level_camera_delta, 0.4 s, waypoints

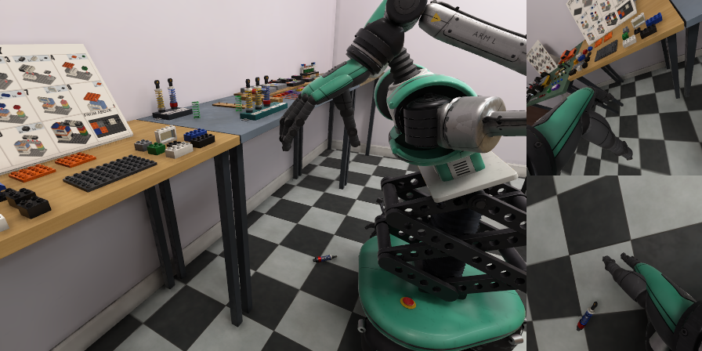R 481 905 1212, -81 57 11, 57 74 36, 48, tips 69 87 86, 34 143 97, 6 157 98, -23 148 93, -49 122 85. L 97 155 486, 1 100 0, 99 -1 -10, 96, tips 15 12 123, 21 -106 124, 4 -106 125, -13 -107 122, -28 -104 102. Base. Camera 1042, -1 41 91, 100 3 0

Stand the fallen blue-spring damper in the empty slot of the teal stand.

R500500500500500500501t500500500i500502496m500500500r500500500l499502498 L500500501500500500500 B569516501
